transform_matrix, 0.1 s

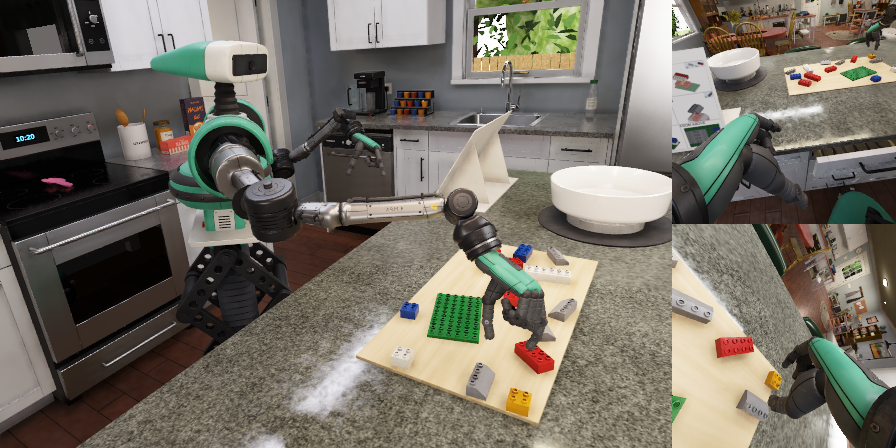R 447 -741 1013, -24 -27 -93, 74 -68 0, 30, tips 15 16 125, 15 78 125, 6 44 74, -10 40 66, -21 39 60. L 422 96 1076, -26 -42 -87, -84 55 -1, 72, tips 15 12 123, 16 -106 124, 6 -43 75, -10 -40 67, -21 -39 59. Base. Camera 90 -1308 1468, 15 92 -36, 98 -18 -7
right matrix: 0.630 0.738 -0.243 0.447 0.688 -0.675 -0.265 -0.741 -0.360 0.000 -0.933 1.013; gripper: 0.030; thumb: 0.015 0.016 0.125; index: 0.015 0.078 0.125; middle: 0.006 0.044 0.074; ring: -0.010 0.040 0.066; little: -0.021 0.039 0.060
left matrix: -0.481 -0.836 -0.264 0.422 -0.722 0.548 -0.422 0.096 0.498 -0.013 -0.867 1.076; gripper: 0.072; thumb: 0.015 0.012 0.123; index: 0.016 -0.106 0.124; middle: 0.006 -0.043 0.075; ring: -0.010 -0.040 0.067; little: -0.021 -0.039 0.059
base: 0.000 0.000 0.000

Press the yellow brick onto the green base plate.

right matrix: 0.608 0.738 -0.291 0.434 0.660 -0.674 -0.331 -0.780 -0.441 0.010 -0.897 0.994; thumb: 0.015 0.015 0.124; middle: 0.007 0.044 0.074; little: -0.021 0.039 0.059
left ring: -0.010 -0.040 0.066; little: -0.022 -0.038 0.060
